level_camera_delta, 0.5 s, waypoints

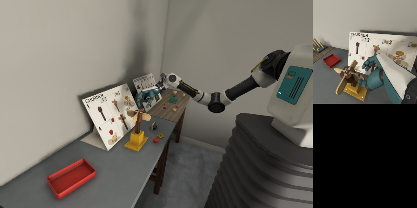R -40 342 784, -19 77 -62, -96 0 29, 33, tips 15 23 124, 23 71 125, 7 71 126, -10 40 67, -22 39 60. Base. Camera 563, 4 38 92, 99 -11 0

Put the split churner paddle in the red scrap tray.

R498510491500500500491t500505500i500496501m500494500r500500499l501500500 B500500500
